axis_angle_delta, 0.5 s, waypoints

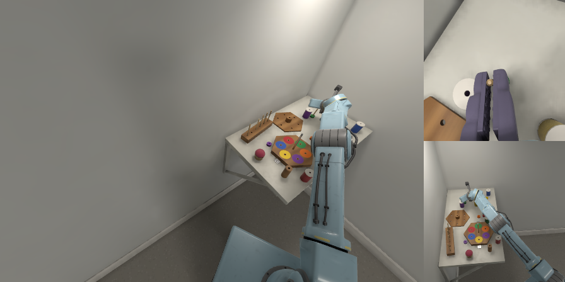R 934 -9 98, 81 9 -59, 11 -99 0, 4. Base. Camera 10 218 655, 59 28 -76, 43 -90 0

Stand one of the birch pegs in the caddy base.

position: -3.0 -0.7 0.0; rotation: -0.11 0.99 0.00 6.8; gripper: 0.0
base: 0.0 0.0 0.0
